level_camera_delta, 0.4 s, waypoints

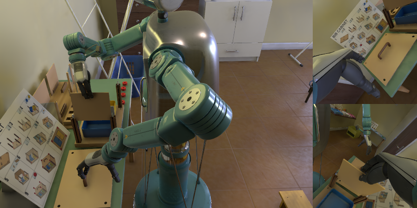R -275 583 906, 17 98 -4, 7 -5 -100, 0, tips 14 40 125, 24 54 125, 7 53 125. L -190 703 589, 0 100 -1, 97 0 -22, 96, tips 15 12 123, 21 -106 124, 4 -106 125. Base. Camera 1597, 0 57 82, 100 1 0

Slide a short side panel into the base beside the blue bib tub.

R500542499502500499501t501513495i499494498m499493496 B500500500
